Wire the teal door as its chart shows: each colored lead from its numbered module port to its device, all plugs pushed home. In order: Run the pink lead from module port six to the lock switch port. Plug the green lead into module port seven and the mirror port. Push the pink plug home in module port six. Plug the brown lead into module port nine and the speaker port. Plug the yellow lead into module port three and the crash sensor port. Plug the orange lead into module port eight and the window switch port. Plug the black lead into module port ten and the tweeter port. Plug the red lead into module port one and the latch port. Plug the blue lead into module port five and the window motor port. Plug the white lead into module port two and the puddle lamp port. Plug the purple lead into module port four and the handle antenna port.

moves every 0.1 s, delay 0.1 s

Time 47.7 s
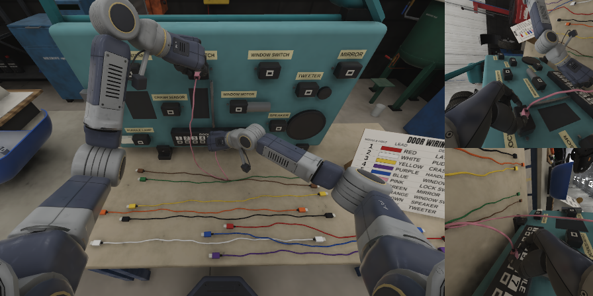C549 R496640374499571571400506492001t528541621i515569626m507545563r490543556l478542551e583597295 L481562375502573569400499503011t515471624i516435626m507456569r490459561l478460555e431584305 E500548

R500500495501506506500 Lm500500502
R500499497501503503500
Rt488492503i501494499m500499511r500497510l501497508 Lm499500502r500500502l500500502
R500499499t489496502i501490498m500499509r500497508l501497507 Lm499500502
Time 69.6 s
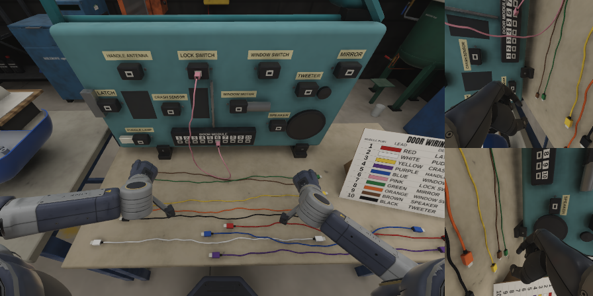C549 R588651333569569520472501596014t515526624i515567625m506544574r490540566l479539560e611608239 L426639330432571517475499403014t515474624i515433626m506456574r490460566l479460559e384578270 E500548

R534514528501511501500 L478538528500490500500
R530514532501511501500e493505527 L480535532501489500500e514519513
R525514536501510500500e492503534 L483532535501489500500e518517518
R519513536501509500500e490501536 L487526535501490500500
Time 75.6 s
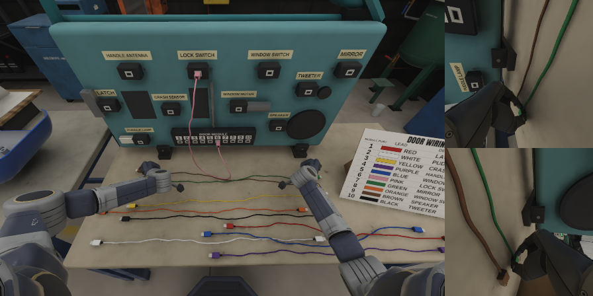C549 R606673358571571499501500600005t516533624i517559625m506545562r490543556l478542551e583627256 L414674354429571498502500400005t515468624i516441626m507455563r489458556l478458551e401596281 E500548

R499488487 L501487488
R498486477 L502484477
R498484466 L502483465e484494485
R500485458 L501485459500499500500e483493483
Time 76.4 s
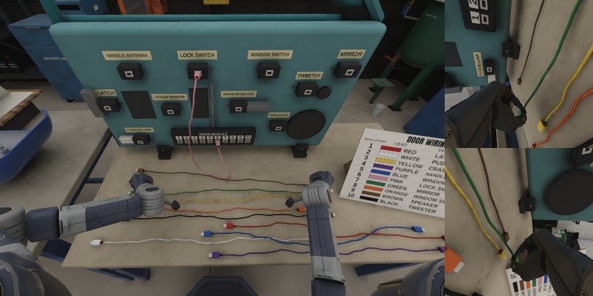C549 R605662332570571500501499600005t516533624i517559625m506545562r490543556l478542551e548635232 L416662327430571499502500400005t515468624i516441626m507455563r489458556l478458551e389592268 E500548

R499482465499499499500 L509478461500503501500
R499478476499498499500 L516473469499506501500
R500474489499495499500 L526471479499510501500
R500472500500492500500 L533471487500513501500
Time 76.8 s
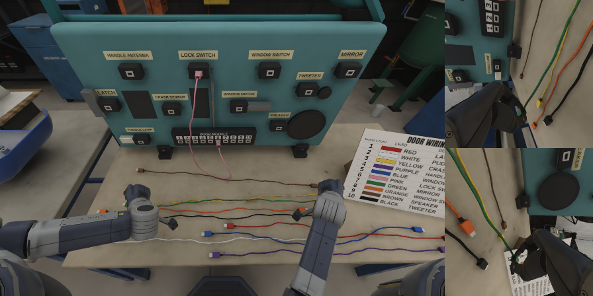C549 R605652321571570503497499600005t516533624i517559625m506545562r490543556l478542551e533631230 L423651314430571506492500400005t515468624i516441626m507455563r489458556l478458551e386588265 E500548

R499471505500490500500 L539474492500516500500
R499470506500488500500 L543477495500518500500e512497524
R499468506500486500500 L547481496500518500500e517501529
R500468506500485500500 L549484497500518500500e522505529
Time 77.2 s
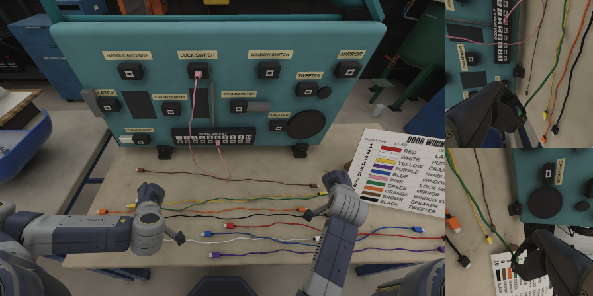C549 R604638324570570515479499598005t516533624i517559625m506545562r490543556l478542551e543634231 L441641312434571523467501406005t515468624i516441626m507455563r489458556l478458551e390587274 E500548

R500468505500486500500 L550487498500519500500e524506528
R501467505500486501500 L550490498500519501500
R500467506500485501500 L549492499500519500500
R500467506500485500500 L547492500500519500500
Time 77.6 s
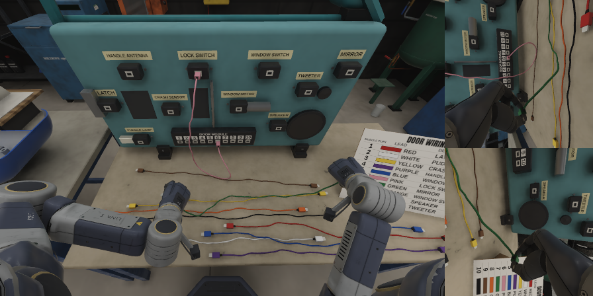C549 R603624328564570530458499591005t516533624i517559625m506545562r490543556l478542551e561635235 L463637312442571541442500419005t515468624i516441626m507455563r489458556l478458551e401591286 E500548

R501466507500486500500e558489511 L543494500500519500500
R501466507500486500500 L540496501500519499500
R502467508500486500500 L537496502500519499500e513489515
R501467509500486501500 L534497503500519500500
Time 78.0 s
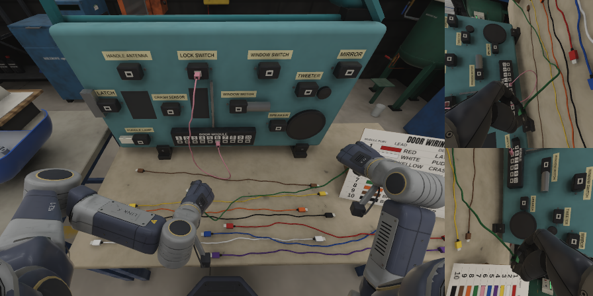C549 R603610332557570543440500580005t516533624i517559625m506545562r490543556l478542551e584629240 L482634314456571556421500438005t515468624i516441626m507455563r489458556l478458551e409589294 E500548

R501467510500486501500 L530498504500519500500
R501468510500485500500 L527499506500519499500
R500468511500485500500 L523500507500519499500
R501469512500486500500 L518501508500519499500
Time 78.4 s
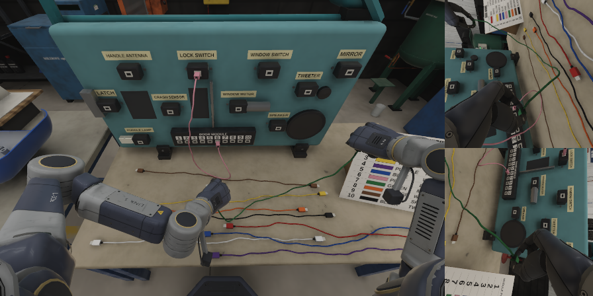C549 R603596337546571554424500565005t516533624i517559625m506545562r490543556l478542551e601617248 L495634317473571566407500463004t515468624i516441626m507455563r489458556l478458551e410583297 E500548

R501470514500486500500 L515501511500519499500e491473502
R501471515501485500500 L512502513500518500500e490472502
R501471517501485500500 L509503517500516500500
R502471519500484500500e520466518 L507504523500513499500
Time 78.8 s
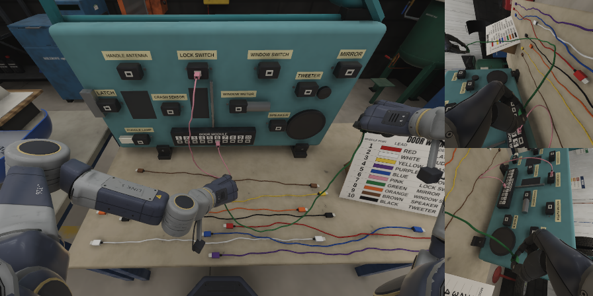C549 R604583344533570563411500546005t516533624i517559625m506545562r490543556l478542551e611605256 L502635323492570571401499489004t515468624i516441626m507455563r489458556l478458551e407572298 E500548

R502472522500483500500e517464521 L505505529500509499500
R502474525500483500500e511465526 L504506535500505499500
R501476528501483500500e506466529 L503508541
R501479529501484500500 L501509546500501500500
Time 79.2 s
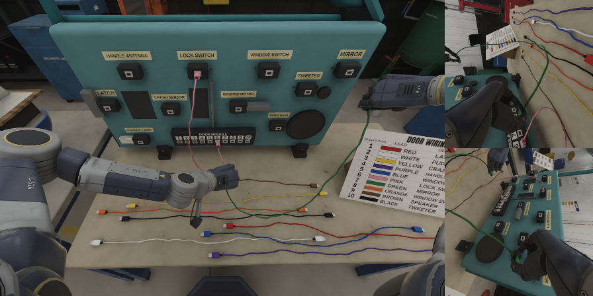C549 R604572356515571569402500522005t516533624i517559625m506545562r490543556l478542551e616589267 L504638339498570571400500497004t515468624i516441626m507455563r489458556l478458551e409567300 E500548

R500483528501486500500 L500508549
R500487526501488500500 L499508550
R500490523500491499500 L498508547
R500492520500494499500 L498507542
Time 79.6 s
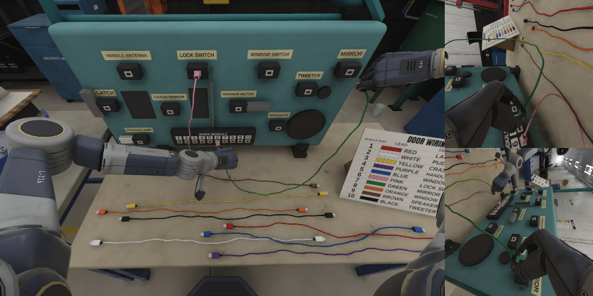C549 R604566368502570571400500503005t516533624i517559625m506545562r490543556l478542551e614577278 L504642360498571571400500498004t515468624i516441626m507455563r489458556l478458551e415564303 E500548

R499495514500496500500 L498505532
R499497509500497500500 L499503521
R499497504 L499501510
L499500502
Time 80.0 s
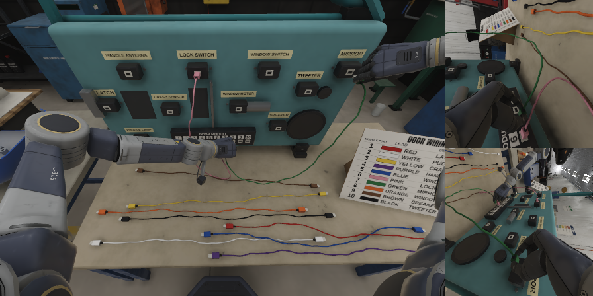C549 R604565373498571571400500498005t516533624i517559625m506545562r490543556l478542551e612571282 L504644371499571571400500498004t515468624i516441626m507455563r489458556l478458551e420564306 E500548

hold
hold
L499500499
hold
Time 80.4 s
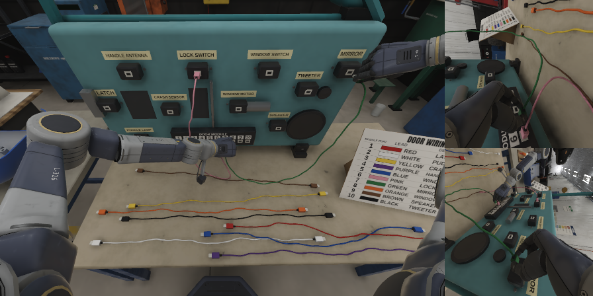C549 R604565373499571571400500498005t516533624i517559625m506545562r490543556l478542551e612571283 L504644371499570571400500498004t515468624i516441626m507455563r489458556l478458551e420564306 E500548

hold
L498500499
R498499498
hold
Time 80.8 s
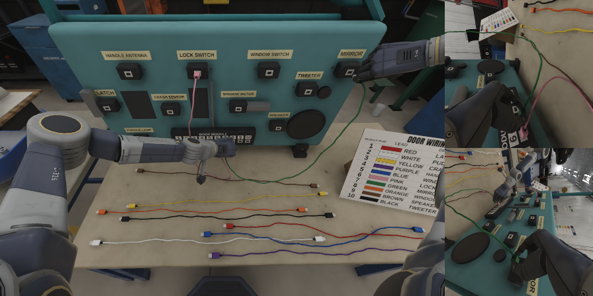C549 R604565373499571571400500498005t516533624i517559625m506545562r490543556l478542551e612572282 L504645371499570571400500498004t515468624i516441626m507455563r489458556l478458551e420564306 E500548

Lt503483494m500500499r500499500
Rt503517494i501485495
hold
hold
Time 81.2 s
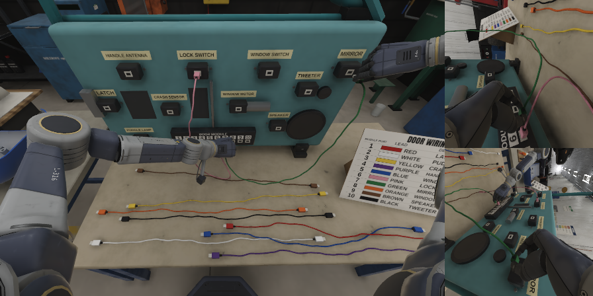C549 R604565373499571571400500498004t517534624i515560625m506545562r490543556l478542551e612572282 L504645371499570571400500498004t516467624i516441626m507455562r490457556l478458551e420564306 E500548

hold
Rt501515495
hold
hold
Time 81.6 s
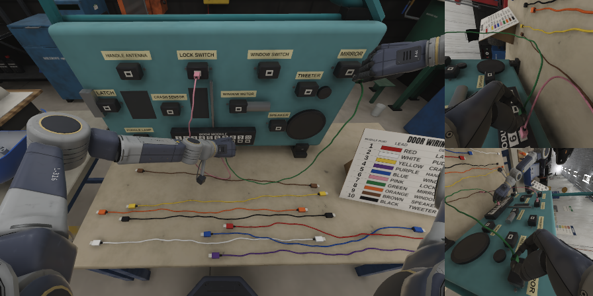C549 R604565373499571571400500498004t518534623i515560625m506545562r490543556l478542551e612572282 L504645371499570571400500498004t516467624i516441626m507455562r490457556l478458551e420564306 E500548

hold
hold
hold
Rt500514495i503483494
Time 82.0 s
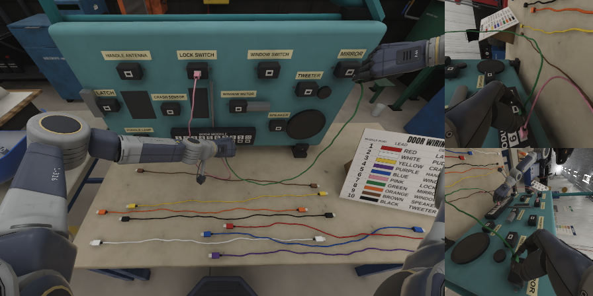C549 R604565373499571571400500498004t518534623i515560625m506545562r490543556l478542551e612572282 L504645371499570571400500498004t516467624i516441626m507455562r490457556l478458551e420564306 E500548

hold
hold
hold
hold
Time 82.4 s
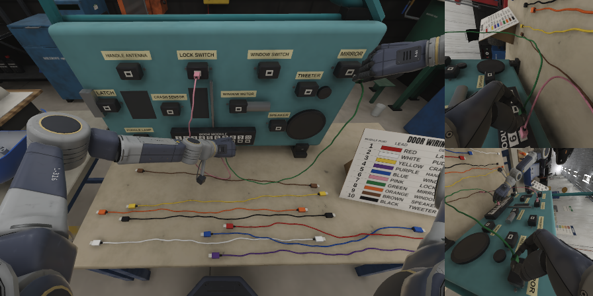C549 R604565373499571571400500498004t517534623i516560625m506545562r490543556l478542551e612572282 L504645371499570571400500498004t516467624i516441626m507455562r490457556l478458551e420564306 E500548

Rt499515495
hold
hold
hold
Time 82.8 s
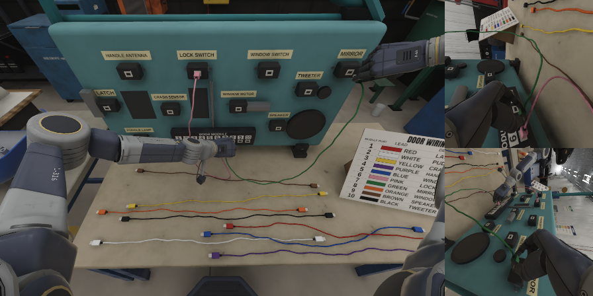C549 R604565373499571571400500498004t516534623i516560625m506545562r490543556l478542551e612572282 L504645371499570571400500498004t516467624i516441626m507455562r490457556l478458551e420564306 E500548

Lt501484495i503518493
hold
hold
hold
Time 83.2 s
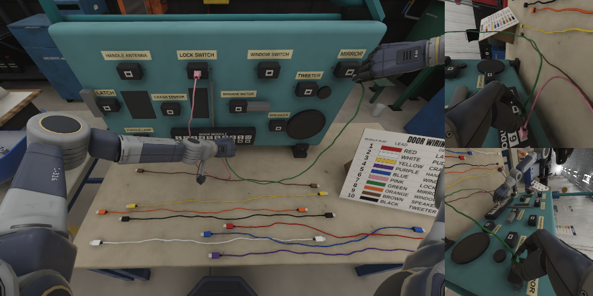C549 R604565373499571571400500498004t516534623i516560625m506545562r490543556l478542551e612572282 L504645371499570571400500498004t515468624i516441626m507455562r490457556l478458551e420564306 E500548

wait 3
R500499503498496500500 L500499502
R500499507496492500500 L501498506
R499499509497494500500 L500498508
R498499509 L500499508
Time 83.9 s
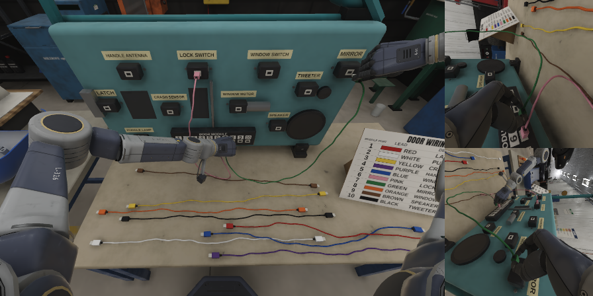C549 R604565375494573568400500491004t516534623i516560625m506545562r490543556l478542551e610565287 L504644373499570571400500498004t515468624i516441626m507455562r490457556l478458551e422563307 E500548

R498499508500500499500 L499499508
R499498507 L499499508
R499498506 L499499508
R498499506 L499499507
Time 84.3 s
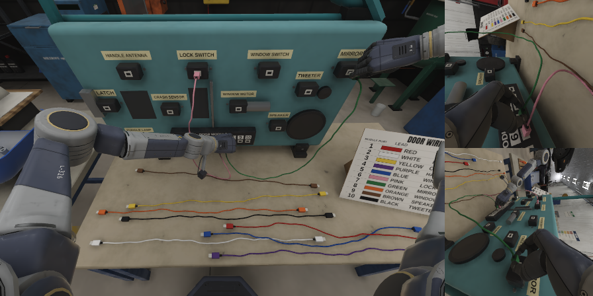C549 R604565379494573568400500491004t516534623i516560625m506545562r490543556l478542551e607561290 L504644377499571571400500498004t516468624i516441626m507455562r490457556l478458551e424563307 E500548

L498499505500500500500
hold
hold
hold
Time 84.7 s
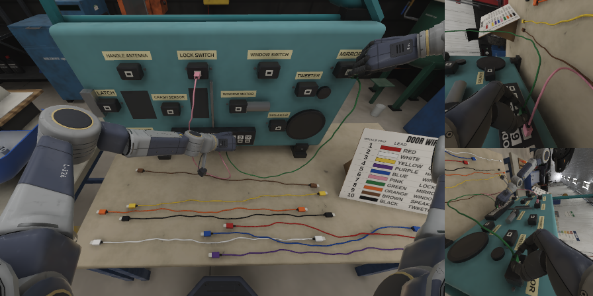C549 R604565381494573568400500491004t516534623i516560625m506545562r490543556l478542551e607560291 L505644378499571571400500499004t517468624i516442626m507455562r490457556l478458551e425562308 E500548

Lt499484494
hold
Rt499514495
hold
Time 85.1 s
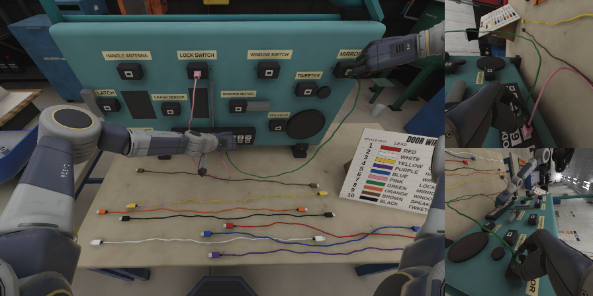C549 R604565381494573568400500491004t516534623i516560625m506545562r490543556l478542551e607560291 L505644378499571571400500499005t516468624i516442626m507455562r490457556l478458551e425562308 E500548

hold
hold
hold
hold
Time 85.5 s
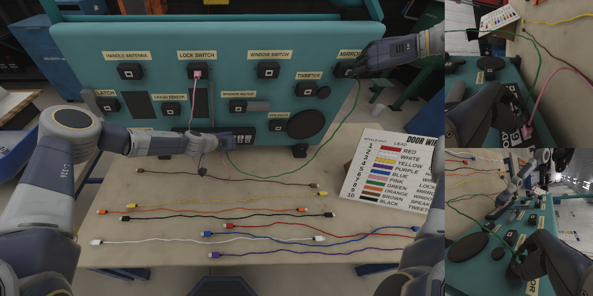C549 R604565381494573568400500491004t516534623i516560625m506545562r490543556l478542551e607560291 L505644378499571571400500499004t516468624i516442626m507455562r490457556l478458551e425562309 E500548

hold
hold
Lt498484495
hold
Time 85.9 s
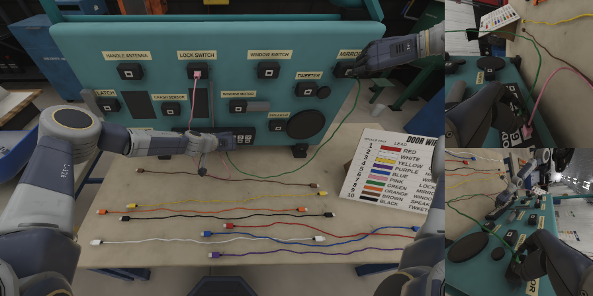C549 R604565381494573568400500491004t516534623i516560625m506545562r490543556l478542551e607560291 L505644378499571571400500499004t516468624i516442626m507455562r490457556l478458551e425562309 E500548

R499500502t500518494i504478491m500500501 L498500503500500500500t499479493i504522491
R499500502501499499500t501526489i506471486 L497500503500503501500t501472489i506529486m500500501
R498501503501498499500t501527489 L496499504499505503500t501471488i506529485
R499501505t500528488i503471485 L495500506499504502500t501471488i505530485
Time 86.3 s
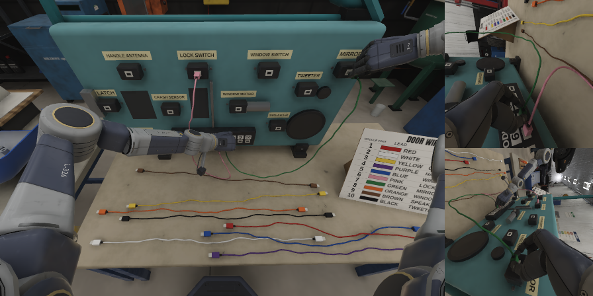C549 R604565381493573568401501489004t516534624i516559625m506545563r490543556l478542551e606559292 L504644379501572570400498503004t516467624i516442625m507455563r490457556l478458551e427559309 E500548

R499501507t501528488 L496500508
R499501509 L495501509
R499502510 L496501511
R498503510 L496501512
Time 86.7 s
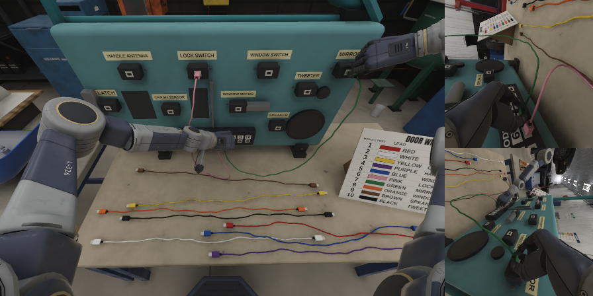C549 R604565383493573568401501488004t517534624i517559625m506545563r490543556l478542551e604556295 L504644381502572569400498505004t516467624i516442625m507455563r490457556l478458551e429559311 E500548

R498503510 L496501511501499501500
R499503510501500498500 L496501511501499502500
R499504510501500497500 L495502511501499503500
R499504510501501499500t502528488i504471486m500500499 L496502511501499501500
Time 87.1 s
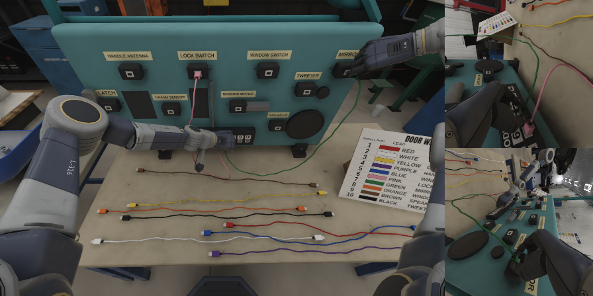C549 R604565384494573568401503488004t517534624i517559625m506545563r490543556l478542551e604555296 L504644381501572569400496505004t516467624i516442626m507455563r490457556l478458551e431557312 E500548

R498504510500501501500 L496502511501499499500
R498503510 L496501511
hold
L497501511501499500500
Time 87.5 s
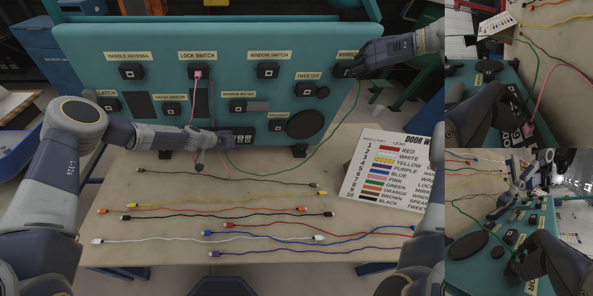C549 R604565384493574567401502488004t518534624i517559625m506545562r490543556l478542551e603555296 L504644381501572569400497505004t516467624i516442626m507455563r490457556l478458551e430558311 E500548

R498503509
hold
hold
hold
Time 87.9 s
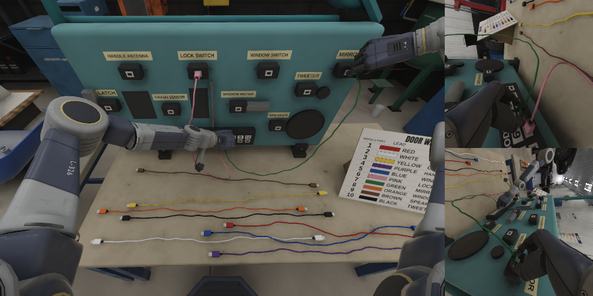C549 R604565384493574567401502488004t518534624i517559625m506545562r490543556l478542551e603555295 L504644382502572570400498505004t516467624i516442626m507455563r490457556l478458551e430558311 E500548

hold
R497502505502501500500
R496502500502502500500
hold
R497501504
